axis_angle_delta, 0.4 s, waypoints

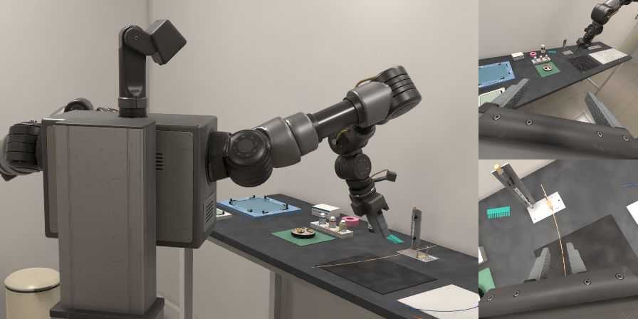R 445 -569 944, 25 -40 -88, -85 -52 0, 33. L 504 43 1119, 16 -90 -40, -99 -13 -9, 110. Camera -1436 -510 1477, 97 17 -18, 18 -98 2

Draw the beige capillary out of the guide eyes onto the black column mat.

right position: 1.0 -2.3 -7.1; rotation: 0.78 0.57 -0.27 2.1; gripper: 1.1
left position: 0.0 0.0 0.0
